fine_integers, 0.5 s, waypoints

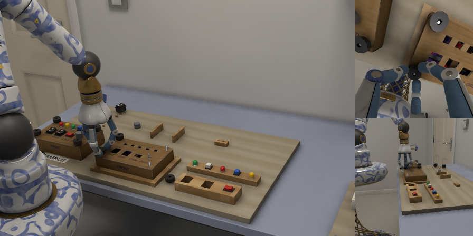R 355 0 85, 0 0 -100, -15 -99 0, 26, tips 0 -20 146, 20 5 146, -16 15 147. Base. Camera -592 -832 766, 77 46 -44, 48 -87 -7
35533,-48,8531,-31328,2328,-69,2577,0,-1997,14611,2038,542,14644,-1566,1487,14660,0,0,0

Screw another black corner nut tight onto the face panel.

35536,-58,8502,-31329,2330,-69,3645,0,-2602,14612,2279,1261,14640,-2242,1312,14658,4,-5,1
